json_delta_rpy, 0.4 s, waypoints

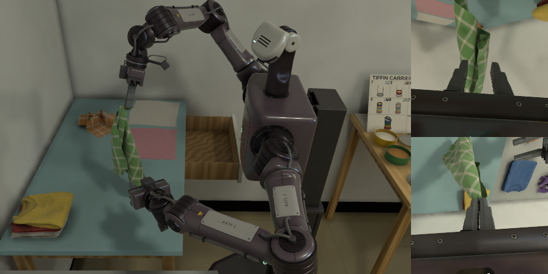R 509 -2 1273, 20 29 -94, -26 94 23, 2. L 463 158 1085, 47 -82 -32, 87 50 0, 35. Base. Camera 282 1024 1868, -2 -82 -57, -100 -1 4

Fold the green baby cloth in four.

{"right": {"position": {"x": 10.7, "y": 2.4, "z": 0.0}, "rotation": {"roll": 0.7, "pitch": 0.0, "yaw": -14.2}, "grip": 0.00}, "left": {"position": {"x": -3.4, "y": -23.1, "z": 18.5}, "rotation": {"roll": -0.6, "pitch": 0.0, "yaw": 11.7}}, "base": {"forward": -0.1, "left": 0.1, "turn_left": 0.0}}
